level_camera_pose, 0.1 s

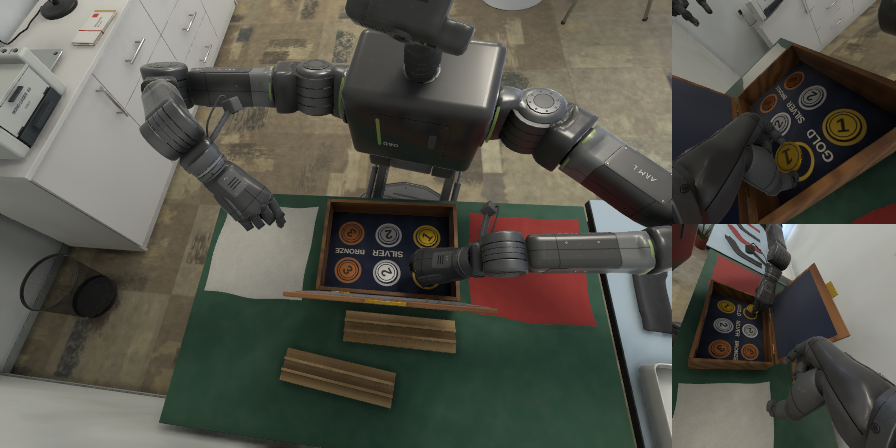R -206 583 314, 0 100 0, 80 0 -60, 39, tips 15 9 124, 15 84 125, 6 44 74, -10 40 66, -21 39 60. L 124 783 247, 0 100 1, 98 0 -20, 28, tips 14 -17 124, 14 -75 125, 6 -45 63, -10 -43 56, -22 -42 51. Base. Camera 835, -10 89 43, 99 11 0
R448646329500600500580500440039t500500500i500500500m500500500r500500500l500500500 L531696312500600501598500480028t500500500i500500500m500500500r500500500l500500500 B500500500

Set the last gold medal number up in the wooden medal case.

Rl501500499 L531696312500600501598500480013t501482496i502518496
